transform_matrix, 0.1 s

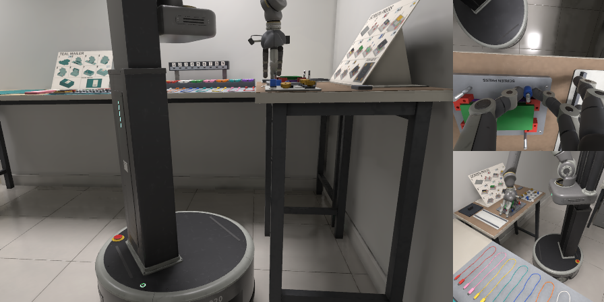R 474 4 887, 4 3 -100, 61 79 5, 13, tips 0 -21 175, 30 95 176, 0 16 177, -30 108 170. Base. Camera -380 -998 909, 51 82 -26, 85 -53 -2
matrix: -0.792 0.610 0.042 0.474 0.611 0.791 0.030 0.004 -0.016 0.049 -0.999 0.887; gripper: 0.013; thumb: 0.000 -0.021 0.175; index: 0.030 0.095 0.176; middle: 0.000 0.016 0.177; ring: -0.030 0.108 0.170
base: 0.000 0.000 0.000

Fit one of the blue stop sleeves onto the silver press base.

matrix: -0.791 0.610 0.042 0.474 0.611 0.791 0.030 0.004 -0.015 0.049 -0.999 0.887; gripper: 0.000; thumb: 0.000 -0.018 0.175; middle: 0.000 0.013 0.177; ring: -0.030 0.109 0.170
base: 0.000 0.000 0.001
